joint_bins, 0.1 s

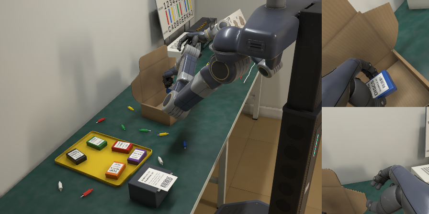R joints 59 41 -45 88 71 -62 15, 589 -256 237, 24 72 -65, 97 -16 18, 32, tips 15 23 125, 24 70 126, 6 70 125, -10 40 66, -22 39 59. L joints -4 47 -57 82 8 -88 57, 516 -70 112, -1 0 -100, -100 5 1, 45, tips 16 -14 124, 24 -74 125, 6 -74 125, -10 -42 57, -22 -41 52. Torso joints 592. Base. Camera -379 1111 858, 56 -67 -50, -79 -62 -5

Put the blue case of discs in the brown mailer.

128 128 128 128 128 128 128 84 128 128 128 128 128 128 128 128 128 128 128 128 128 128 128 121 126 128 115 124 136 136 80 128 128 128 128 128 128 128 128 128 128 128 128 128 128 128 128 128 128 128
